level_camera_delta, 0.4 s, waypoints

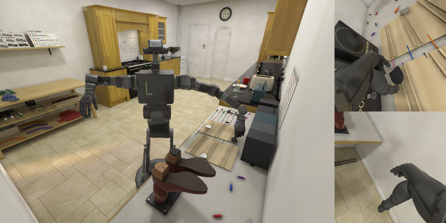R -501 452 919, 0 100 0, -3 0 -100, 96, tips 15 -12 123, 21 106 124, 4 106 125, -13 107 122, -28 104 102. L 548 731 1028, 0 100 2, 40 -2 92, 39, tips 15 -9 125, 15 -84 125, 6 -43 74, -10 -40 66, -21 -39 59. Base. Camera 778, 0 44 90, 100 0 0

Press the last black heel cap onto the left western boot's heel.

R500500500500500500500 L501521500500501499499t500500500i500501500m500500500r500500500l501500499 B500500500
